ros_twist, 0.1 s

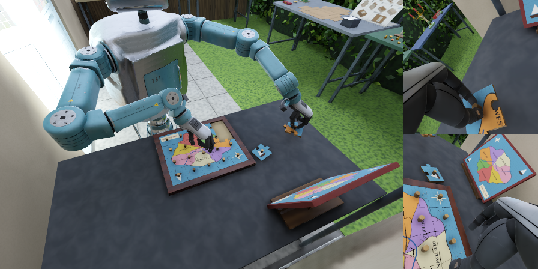R 501 -131 122, 2 0 -100, 97 22 2, 40, tips 16 9 124, 15 84 126, 6 44 74. L 722 261 80, -1 -1 -100, -87 -50 1, 0, tips 15 -37 124, 16 -60 125, 7 -44 68. Base. Camera 796 -450 677, -45 49 -75, 74 67 -1

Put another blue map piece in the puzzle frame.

right_twist: {linear: {x: -0.061, y: -0.197, z: 0.199}, angular: {x: 0.02, y: -0.06, z: 1.18}}
right_gripper: {position: 0.040}
right_thumb: {thumb_x: 0.000, thumb_y: 0.000, thumb_z: 0.000}
right_index: {index_x: 0.000, index_y: 0.000, index_z: 0.000}
right_middle: {middle_x: 0.000, middle_y: 0.000, middle_z: 0.000}
left_twist: {linear: {x: -0.197, y: -0.200, z: 0.000}, angular: {x: 0.00, y: -0.02, z: 1.18}}
left_gripper: {position: 0.000}
left_thumb: {thumb_x: 0.000, thumb_y: 0.000, thumb_z: 0.000}
left_index: {index_x: 0.000, index_y: 0.000, index_z: 0.000}
left_middle: {middle_x: 0.000, middle_y: 0.000, middle_z: 0.000}
cmd_vel: {linear: {x: 0.000, y: 0.000}, angular: {z: 0.00}}
